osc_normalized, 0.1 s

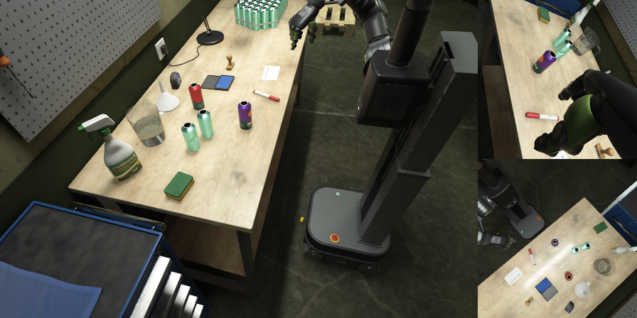R 357 -160 1140, -6 -6 -100, 77 63 -8, 45, tips 16 8 114, 17 89 112, 6 50 71, -12 47 64, -26 44 58. Camera 260 869 1661, 24 -61 -75, -96 -28 -8

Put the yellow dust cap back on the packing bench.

[-0.018, -0.013, -0.050, 0.001, 0.007, 0.097, -0.07, 0.000, 0.000, 0.000, 0.000, 0.000, 0.000, 0.000, 0.000, 0.000, 0.000, 0.000, 0.000, 0.000, 0.000, 0.000]
